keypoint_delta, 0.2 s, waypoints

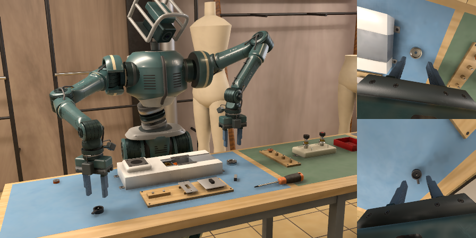R -281 487 1075, 1 100 -1, 95 -1 -32, 50. L 219 460 1482, -1 100 1, 95 1 33, 54. Base. Camera 556, -1 23 97, 100 3 0

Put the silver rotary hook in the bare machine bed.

R500500500 L500530499505501502493501497 B500500500
